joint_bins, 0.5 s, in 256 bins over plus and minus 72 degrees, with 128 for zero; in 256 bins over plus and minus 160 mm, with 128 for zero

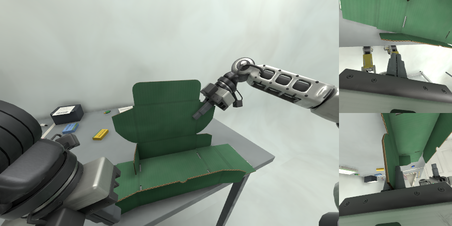R joints 115 79 -98 102 -47 78 -55, 412 -279 167, 16 67 -72, -98 19 -4, 3. L joints 83 27 -63 133 -83 94 -84, 260 14 95, 0 -32 -95, -18 -93 31, 0. Torso joints 304. Base. Head -25 27. Camera 122 -38 357, 81 -38 -45, -42 -91 0

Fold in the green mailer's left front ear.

128 128 128 128 128 128 128 0 116 133 119 133 109 120 124 12 128 128 128 128 128 128
